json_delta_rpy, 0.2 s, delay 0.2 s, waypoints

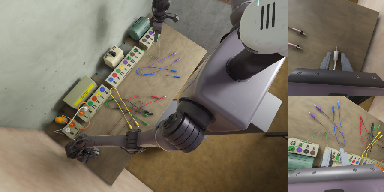R 425 -203 1091, -14 21 -97, -43 87 25, 24. L 324 542 845, -37 -10 -92, -25 97 -1, 30. Base. Camera 173 328 1939, 11 -23 -97, -80 -59 5

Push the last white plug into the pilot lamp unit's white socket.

{"right": {"position": {"x": 0.1, "y": 0.6, "z": 0.0}, "rotation": {"roll": 0.3, "pitch": -0.3, "yaw": -0.2}}, "left": {"position": {"x": -0.5, "y": -0.3, "z": -8.9}, "rotation": {"roll": 0.1, "pitch": -0.1, "yaw": 0.0}}, "base": {"forward": 0.1, "left": -0.2, "turn_left": 0.0}}
